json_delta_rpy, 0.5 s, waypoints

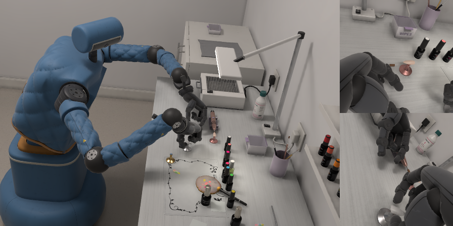R 676 -357 27, 11 7 -99, 66 74 13, 9, tips 17 28 107, 26 64 109, 6 43 75, -13 40 66. L 701 -232 42, -13 -74 -66, -97 -3 23, 16, tips 17 -24 124, 26 -69 125, 6 -44 75, -13 -41 66. Camera 562 -1590 941, 2 85 -53, 100 3 9

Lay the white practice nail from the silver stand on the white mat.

{"right": {"position": {"x": 0.3, "y": -0.2, "z": 0.2}, "grip": 0.01, "thumb": {"thumb_x": 0.0, "thumb_y": 5.0, "thumb_z": 0.0}, "index": {"index_x": -0.2, "index_y": -7.4, "index_z": 0.1}, "middle": {"middle_x": 0.0, "middle_y": 0.1, "middle_z": -0.7}, "ring": {"ring_x": -0.1, "ring_y": 0.0, "ring_z": 0.1}}, "left": {"position": {"x": 0.1, "y": 0.1, "z": 0.0}, "thumb": {"thumb_x": -0.3, "thumb_y": 0.5, "thumb_z": -0.3}, "index": {"index_x": 0.2, "index_y": -0.4, "index_z": 0.2}, "middle": {"middle_x": 0.0, "middle_y": 0.0, "middle_z": 0.1}, "ring": {"ring_x": 0.0, "ring_y": 0.1, "ring_z": 0.4}}}
